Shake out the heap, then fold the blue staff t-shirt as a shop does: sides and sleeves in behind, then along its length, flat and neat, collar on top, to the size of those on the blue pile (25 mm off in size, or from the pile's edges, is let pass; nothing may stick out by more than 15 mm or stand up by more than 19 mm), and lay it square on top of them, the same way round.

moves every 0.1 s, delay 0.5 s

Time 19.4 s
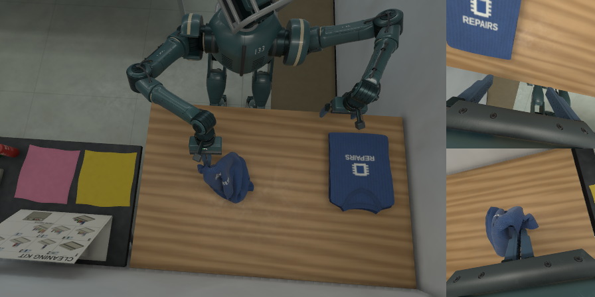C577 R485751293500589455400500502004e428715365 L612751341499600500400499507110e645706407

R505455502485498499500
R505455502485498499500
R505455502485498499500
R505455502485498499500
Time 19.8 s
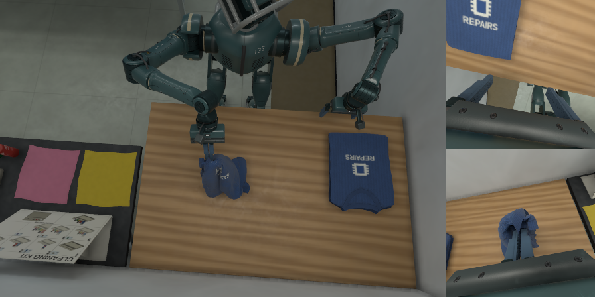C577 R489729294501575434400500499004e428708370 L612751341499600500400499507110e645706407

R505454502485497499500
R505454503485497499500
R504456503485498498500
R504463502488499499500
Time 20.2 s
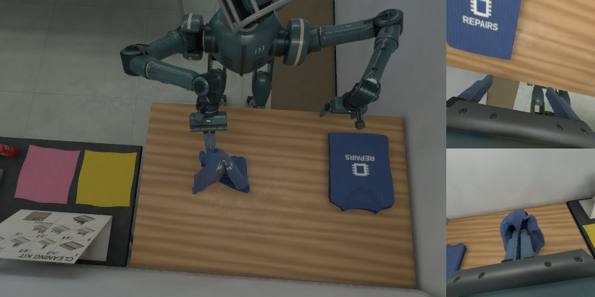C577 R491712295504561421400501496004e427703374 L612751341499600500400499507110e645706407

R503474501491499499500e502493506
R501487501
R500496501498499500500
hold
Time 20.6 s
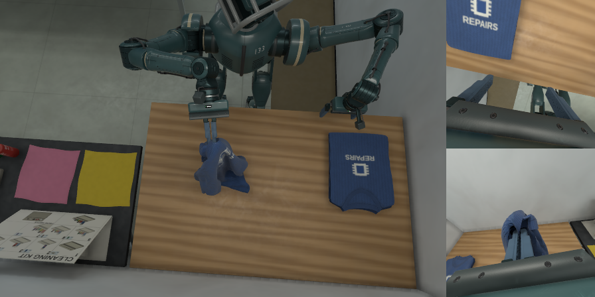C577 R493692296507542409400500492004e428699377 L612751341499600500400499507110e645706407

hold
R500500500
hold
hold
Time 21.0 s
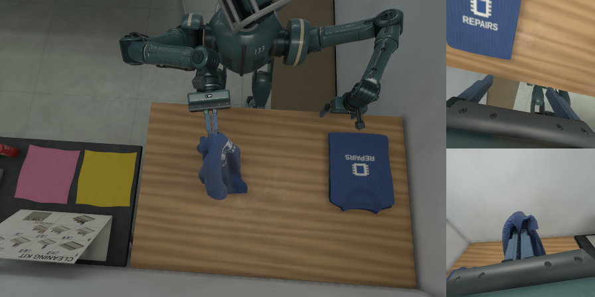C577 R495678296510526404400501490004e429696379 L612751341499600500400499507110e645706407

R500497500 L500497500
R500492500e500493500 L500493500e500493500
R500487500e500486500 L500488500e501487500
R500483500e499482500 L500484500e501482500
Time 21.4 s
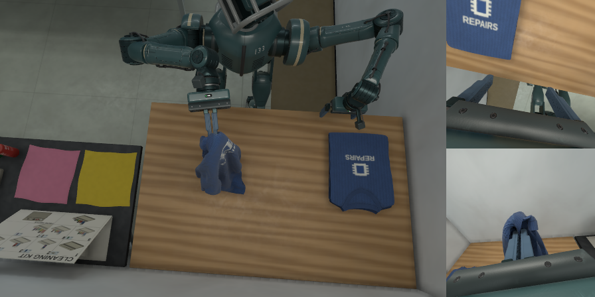C577 R495678296510526404401500490004e429696379 L612751341499600500400499507110e645706407

R500480500e500480500 L500480500e500480500
R500475500e502478500 L500475500e499478500
R500474501e502478500 L500474500e499477500
R500476501e501478500 L500476500e499478500
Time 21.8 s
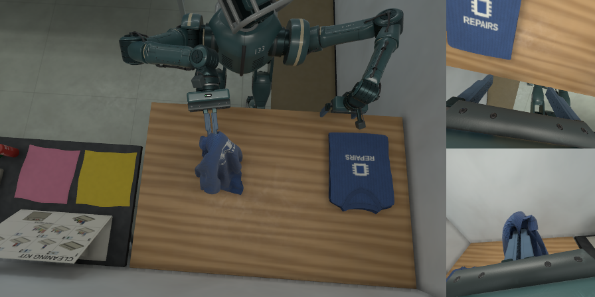C577 R494677296510526404401500490004e429695379 L612750341499600500400499507110e645704407

R500478500e501479500 L500479500e500479500
R500480500e500480500 L500481500e500480500
R500480500e500480500 L500481500e500480500
R500481500e500481500 L500481500e500481500
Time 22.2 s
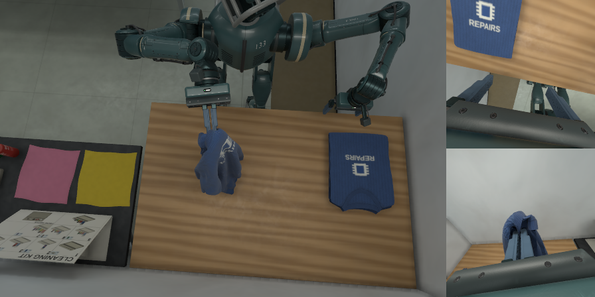C577 R494667296510526404401500490004e429686379 L612740341499600500400499507110e645696407

R500481500e500481499 L500481500e500481500
R500480500e500480499 L500480500e500480500
R500480500e500480500 L500481500e501480500
R500480501e500480500 L500480500e500480500
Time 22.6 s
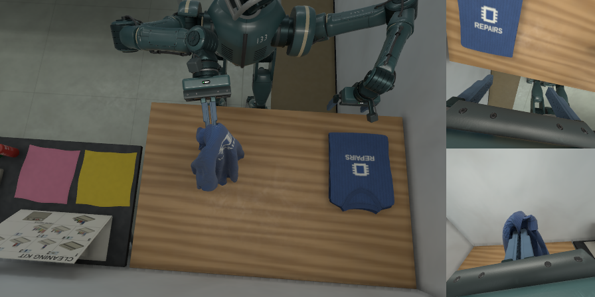C577 R495657296510526404401500490004e429677379 L612731340499600500400499507110e644686407

R500480500e500480500 L500481500e500480500
R500479500e500480500 L500480500e500480500
R500479500e500480500 L500480501e500480500
R500480501e500480500 L500480501e500480500
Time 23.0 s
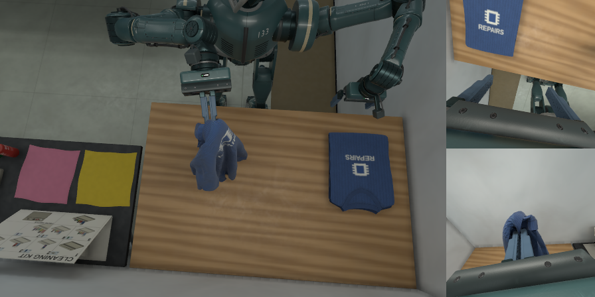C577 R495649296510526404401500490004e429668379 L612722340499600500400499507110e644678407

R500481500e500480500 L500480500e500480500
R500480500e500480500 L500480500e500480500
R500480500e500480500 L500481500e500480500
R500480501e500480500 L500481500e500481500
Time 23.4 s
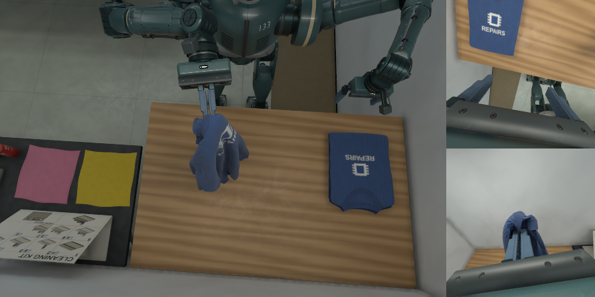C577 R494641296510526404401500490004e429659379 L612714340499600500400499507110e644669407

R500481500e500481500 L500481500e500481500
R500482500e500482499 L500482500e501482500
R500485500e498482499 L500485500e502483500
R500489500e497486500 L500490500e502486500
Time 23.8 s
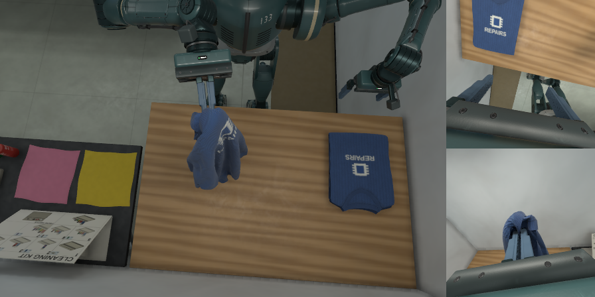C577 R494631296510526404401500490004e429651379 L612704341499600500400499507110e644660407

R500495500 L500496500
hold
hold
hold
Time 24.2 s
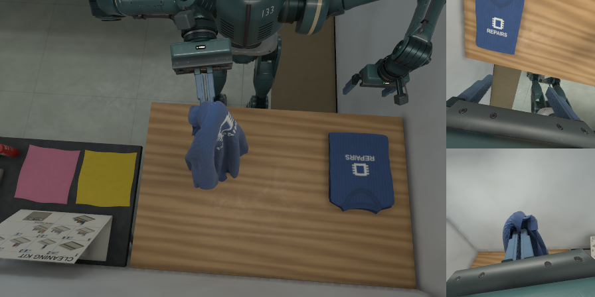C577 R495623296510526404401500490004e429642379 L612696341499600500400499507110e644652407

hold
hold
hold
hold
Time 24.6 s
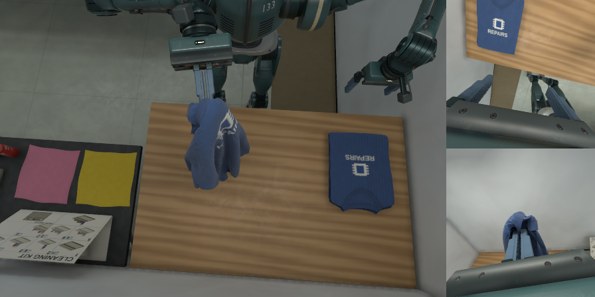C577 R494620296510526404401500490004e429639379 L612694341499600500400499507110e645648407

hold
hold
hold
L496499498497501501460
L491498495493503502460
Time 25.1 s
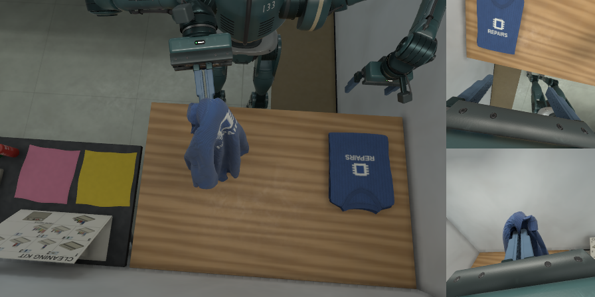C577 R494620296510526404401500490004e429639379 L612694340499600500400499507110e645648407

L486496492489504502460
L481495490486505503460
L477495490485506503462
L476495490485506503500
L476493490484506504500
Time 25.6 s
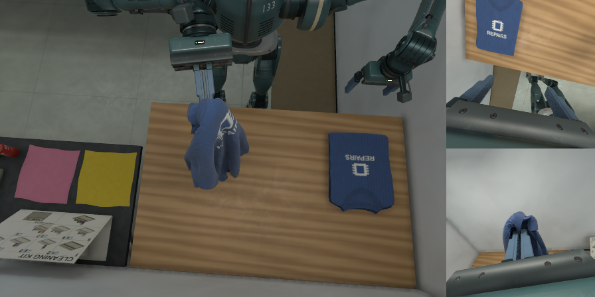C577 R495620296510526404401500490004e429639379 L611693340498600497400499508101e645649407

L475493490484506504500
L474493491485506504500
L473492492485506504500
L471491492485506504500
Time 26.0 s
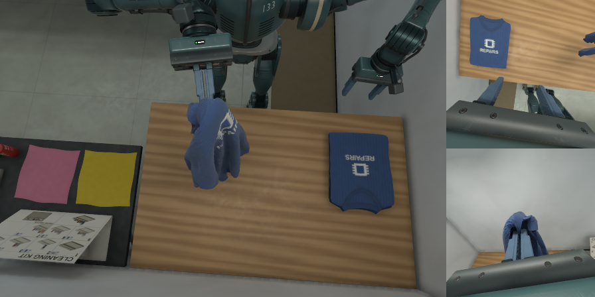C577 R495620296510526404401500490004e429639379 L603692336494598480401497515070e647651409

L471490493485506503500
L470491494485506503500
L469490494484506504500
L468490495485506505500
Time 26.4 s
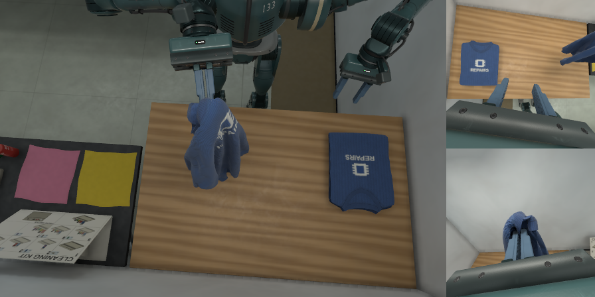C577 R495620296510526404401500490004e429639379 L591689332485589456403497526050e648653410

L468489495486506507500
L466488496486506508500
L465488496487507508500
L463487497487507508500
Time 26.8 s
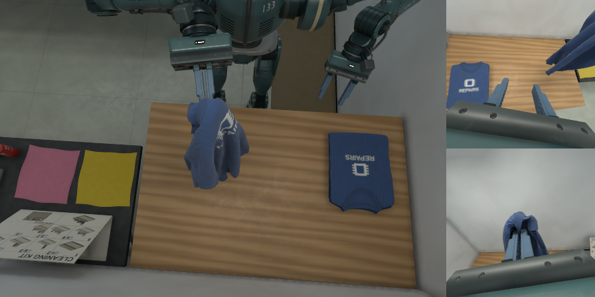C577 R494620296510526404401500490004e429639379 L578685329477576439406499535050e648652410

L462487498486506508500
L460486499486506508500
L459486499487507508500
L458485499487507509500
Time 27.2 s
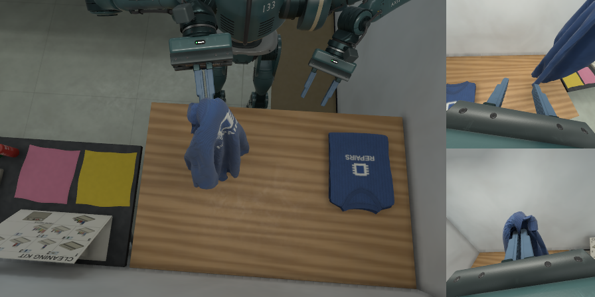C577 R495620296510526404401500490004e429638379 L563680326464558427410499543050e645649409

L459484499487506509500
L457482500486506509500
L458482500486506509500
L465485501489505507500
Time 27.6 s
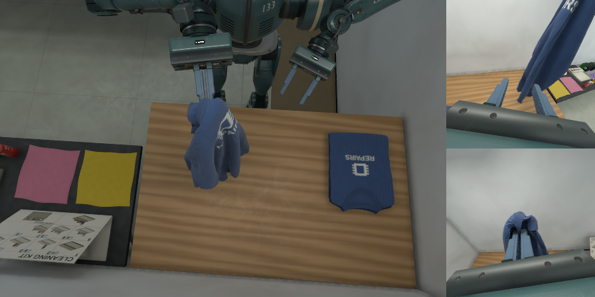C577 R494620296510526404401500490004e429638379 L546674326452537421414498552050e640642404

L475489502492504505500
L487494502
hold
hold
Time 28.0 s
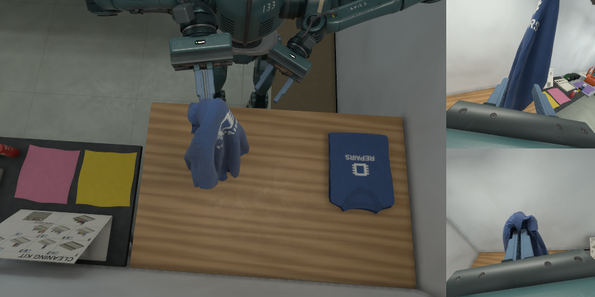C577 R495620296510526404401500490004e429638379 L528667325441515421420499560050e632640388

hold
L500500500
hold
hold
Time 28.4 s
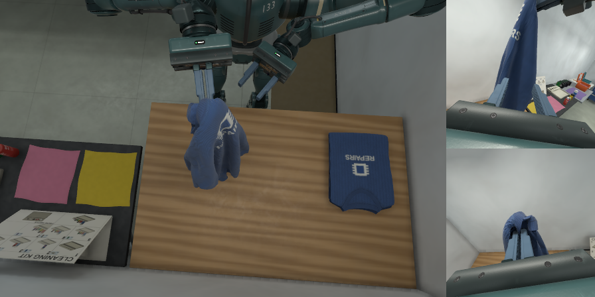C577 R494620296510526404401500490004e429638379 L519663326437504423422500563050e624639378

L500500500
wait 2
L501500499
L502500497
L505500495
L508499493500499499500
L511499490500499498500e507499509
L514499488500500498500e509498512
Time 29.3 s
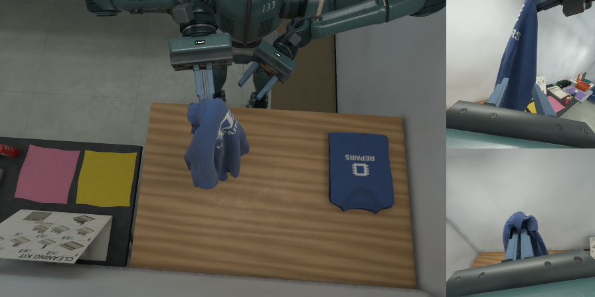C577 R494620296510526404401500490004e429639379 L519663326437504423422500563050e624639378

L518498486501500498500e511501514
L522498484501499497500e513503516
L525498484e514504517
L528498484501500499500e515505519
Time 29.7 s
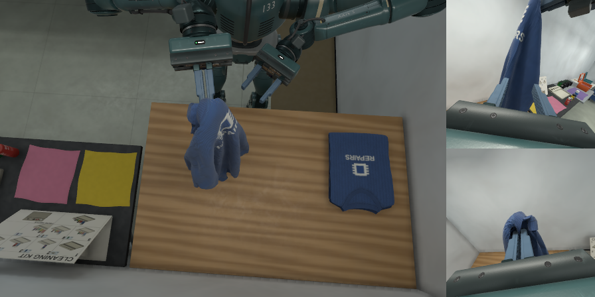C577 R495620296510526404401500490004e429639379 L521663324437504422422501563050e626640379

L531498484502501499500e516507520
L535498484502501499500e517509521
L537499486502502500500e517512521
L539501489502503501500
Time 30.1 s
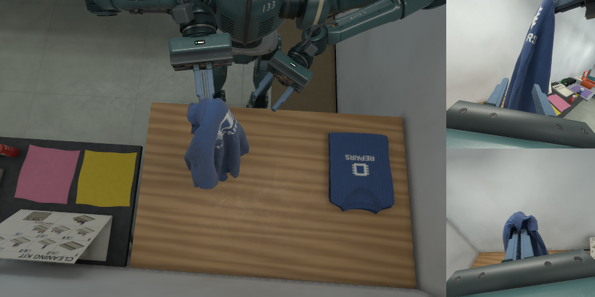C577 R494620296510526404401500490004e429638379 L528662318438507422422503562050e631641385

L541502492502504502500
L542503495502505503500
L542504498501506504500
L542505500500507506500
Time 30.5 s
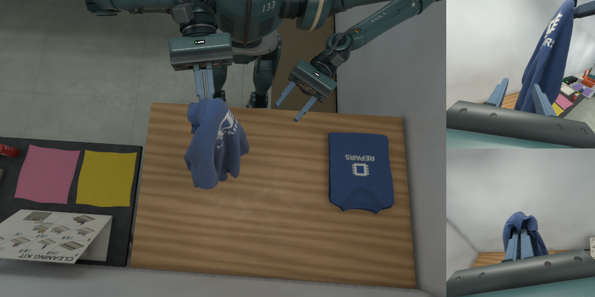C577 R495620296510526404401500490004e429638379 L544661310437510423423502564050e638644393

L542507501500508507500
L543508501498507508500
L543508500496506509500e512538508
L542510498496506510500e510540505
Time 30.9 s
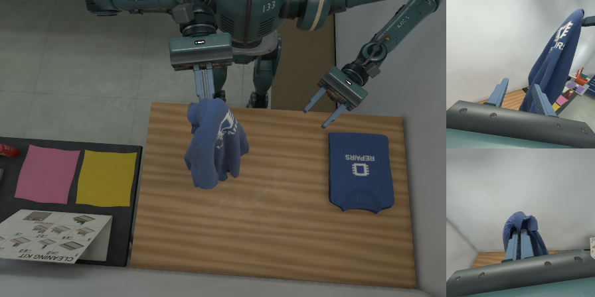C577 R495620296510526404401500489004e429638379 L560662307432510427427498568050e646652403

L539514495495506510500e507542497
L533518491495506510500e505544491
L524521488496506509500e501544484
L512524487496507507500e497541478
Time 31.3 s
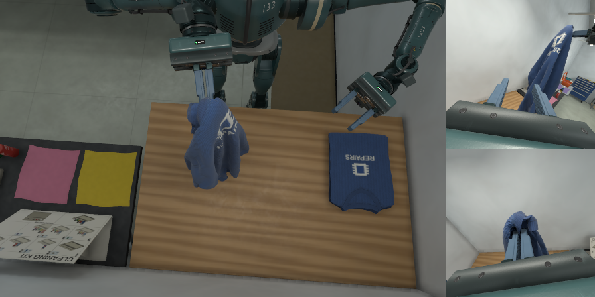C577 R495620296510526404401500490004e429638379 L581665307423499436436491577050e653666410

L500526486496509505500e493535472
L489525485497511503500e490528468
L479525485497512501500e487522465
L471523487497513499500e484518463
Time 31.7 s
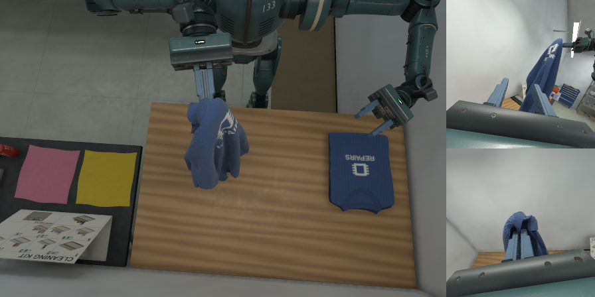C577 R495620296510526404401500490004e429638379 L596672304419483444446488583050e656684409

L466521489497514498500e482512462
L462518491497515496500e480505460
L460515493497516494500e479498462
L461513497497516493500e479493465
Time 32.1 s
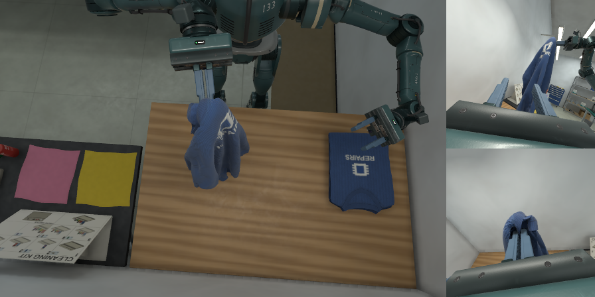C577 R495620296510526404401500490004e429638379 L595683298413475458460490591050e653700397

L463510500497516492500e478490467
L467507502497516492500e478487471
L470504505498516492500e478484472
L475503506498514491500e481483478
